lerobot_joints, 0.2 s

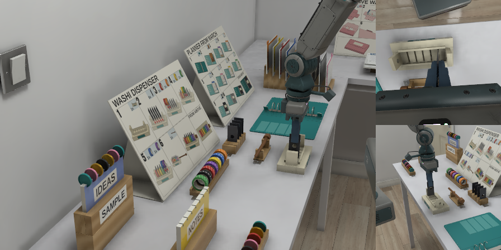R joints -22 18 -39 138 23 30 -26, 375 -80 877, 0 0 -100, 18 98 0, 2. Torso joints 483. Camera 428 1382 1515, 16 -91 -38, -98 -17 -1
{"j1.pos": -21.6, "j2.pos": 17.7, "j3.pos": -39.4, "j4.pos": 138.3, "j5.pos": 22.6, "j6.pos": 29.6, "j7.pos": -26.1, "grip.pos": 2, "t1.pos": 483.2}

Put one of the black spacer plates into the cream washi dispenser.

{"j1.pos": -20.6, "j2.pos": 18.6, "j3.pos": -38.4, "j4.pos": 138.3, "j5.pos": 23.7, "j6.pos": 28.9, "j7.pos": -27.0, "grip.pos": 0, "t1.pos": 483.2}
